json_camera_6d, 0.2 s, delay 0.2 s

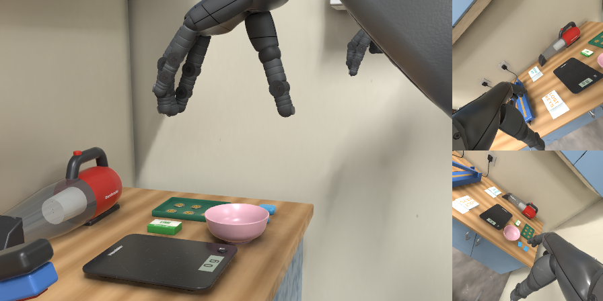R 279 -141 854, 1 98 20, -95 -6 31, 96, tips 15 -12 123, 23 106 124, 6 106 125, -10 40 71, -22 38 64. L 3 -48 514, 1 98 20, 95 6 -31, 96, tips 15 12 123, 21 -106 124, 4 -106 125, -13 -107 122, -28 -104 102. Camera 361, -1 -98 -20
{"right": {"position": [0.279, -0.141, 0.854], "rotation": [-0.312, 0.191, -0.931, -0.950, -0.056, 0.307], "gripper": 0.096, "thumb": [0.015, -0.012, 0.123], "index": [0.023, 0.106, 0.124], "middle": [0.006, 0.106, 0.125], "ring": [-0.010, 0.040, 0.071], "little": [-0.022, 0.038, 0.064]}, "left": {"position": [0.003, -0.048, 0.514], "rotation": [0.311, -0.192, 0.931, 0.950, 0.055, -0.306], "gripper": 0.096, "thumb": [0.015, 0.012, 0.123], "index": [0.021, -0.106, 0.124], "middle": [0.004, -0.106, 0.125], "ring": [-0.013, -0.107, 0.122], "little": [-0.028, -0.104, 0.102]}}

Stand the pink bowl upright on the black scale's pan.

{"right": {"position": [0.260, -0.119, 0.865], "rotation": [-0.242, 0.180, -0.953, -0.969, -0.089, 0.229], "gripper": 0.080, "thumb": [0.015, -0.001, 0.124], "index": [0.024, 0.091, 0.125], "middle": [0.006, 0.094, 0.125], "ring": [-0.010, 0.041, 0.066], "little": [-0.021, 0.039, 0.059]}, "left": {"position": [0.003, -0.048, 0.514], "rotation": [0.311, -0.192, 0.931, 0.950, 0.055, -0.306], "gripper": 0.096, "thumb": [0.015, 0.012, 0.123], "index": [0.021, -0.106, 0.124], "middle": [0.004, -0.106, 0.125], "ring": [-0.013, -0.107, 0.122], "little": [-0.028, -0.104, 0.102]}}
